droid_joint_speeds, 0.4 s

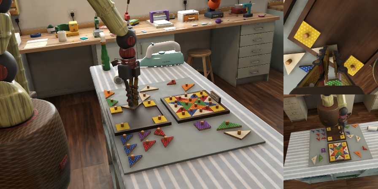R joints -39 11 35 103 0 31 66, 409 303 46, 0 -1 -100, -45 -89 1, 9. Torso joints 243. Base. Camera 684 -797 597, -19 89 -42, 98 17 -7

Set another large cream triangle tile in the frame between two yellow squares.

[0.00, 0.00, 0.00, 0.00, 0.00, 0.00, 0.00, 0.82, 0.000, 0.000, 0.000, 0.000]
